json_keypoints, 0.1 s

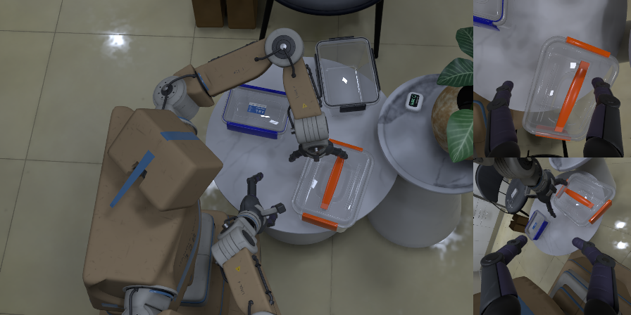R 291 90 353, 21 72 -67, 40 -68 -61, 75, tips 0 -50 146, 0 42 147. L 419 287 164, 8 19 -98, 99 7 10, 126, tips 0 75 146, 0 -74 147. Camera 368 -532 1945, -9 41 -91, 99 8 -6
{"right": {"points": [265.9, 4.5, 432.7, 272.2, 123.1, 381.8, 310.6, 57.8, 323.9], "thumb": [0.0, -49.9, 146.3], "index": [0.0, 42.0, 146.9]}, "left": {"points": [409.1, 263.4, 280.9, 491.3, 291.8, 170.6, 346.3, 281.5, 156.6], "thumb": [0.0, 75.2, 145.8], "index": [0.0, -74.5, 146.7]}}

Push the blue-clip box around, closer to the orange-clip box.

{"right": {"points": [265.6, 10.1, 419.7, 278.4, 124.3, 365.2, 299.9, 64.5, 310.0], "thumb": [0.0, -41.9, 146.3], "index": [0.0, 37.3, 146.9]}, "left": {"points": [397.4, 281.9, 280.8, 480.6, 311.5, 171.6, 337.3, 289.2, 154.1], "thumb": [0.0, 74.9, 146.2], "index": [0.0, -74.1, 147.0]}}
